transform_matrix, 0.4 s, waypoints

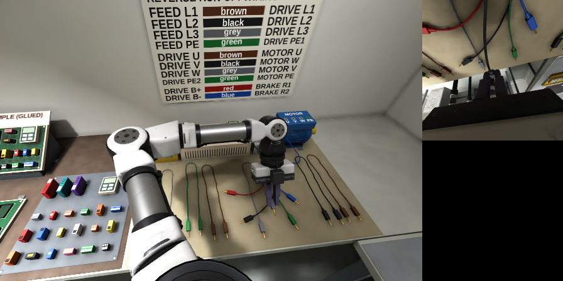R 517 -220 85, -50 -4 -87, 2 -100 3, 11. Base. Head -6 43. Camera 252 -8 606, 72 -7 -69, -10 -100 0
matrix: 0.866 0.018 -0.500 0.517 -0.001 -0.999 -0.038 -0.220 -0.500 0.034 -0.865 0.085; gripper: 0.011
base: 0.000 0.000 0.000
head: -0.099 0.759

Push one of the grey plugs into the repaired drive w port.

matrix: 0.996 -0.071 -0.055 0.622 -0.074 -0.996 -0.056 -0.201 -0.051 0.060 -0.997 0.136; gripper: 0.000
